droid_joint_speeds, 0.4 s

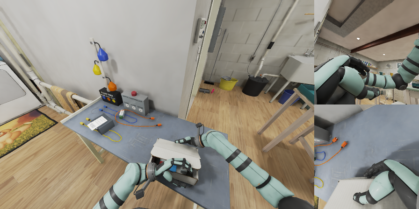R joints 31 36 -35 94 93 -65 112, 470 -61 98, -14 97 -20, 53 -10 -84, 46, tips 13 11 104, 17 67 105, 6 72 106. L joints 1 12 -34 114 120 -51 -25, 262 -77 206, -33 -93 -18, -64 36 -68, 44, tips 13 -12 105, 18 -68 106, 3 -68 105. Torso joints 285. Base. Camera 120 9 646, 78 9 -62, 11 -99 -1

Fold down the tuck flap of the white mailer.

[-0.01, 0.01, 0.00, 0.02, -0.01, 0.00, 0.01, 0.47, 0.000, 0.000, 0.000, 0.000, 0.000, 0.000, -0.002, -0.008, -0.002, 0.06, -0.04, -0.01, -0.42, 0.44, -0.21, -0.60, 0.46, 0.000, 0.000, 0.000, 0.000, 0.000, 0.000, 0.000, 0.000, 0.000, 0.000, 0.000, 0.000, 0.000]
